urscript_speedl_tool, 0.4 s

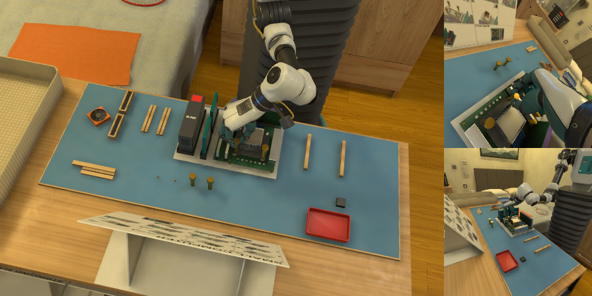R 89 1014 702, 1 100 0, -98 1 -21, 9, tips 16 34 124, 25 57 125, 7 60 125, -10 41 57, -22 41 52. Base. Camera 1113, 4 83 55, 100 -5 0

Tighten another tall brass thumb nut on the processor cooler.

speedl(in_tool([0.001, 0.000, 0.001, 0.00, -0.01, 1.54]), a=5)
rq_move(255)
set_thumb([0.000, 0.000, 0.000])
set_index([0.000, 0.000, 0.000])
set_middle([0.000, 0.000, 0.000])
set_ring([0.001, 0.004, 0.001])
set_little([0.000, 0.000, 0.000])
set_base([0.000, 0.000, 0.000])
